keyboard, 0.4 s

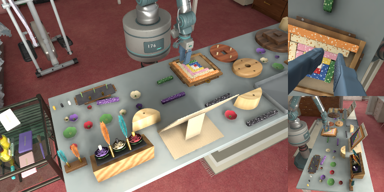R 192 791 1035, 1 100 -1, -42 1 91, 27. Base. Camera 860, -3 73 69, 100 5 0

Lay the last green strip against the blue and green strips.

> a67 f3 s57 q1
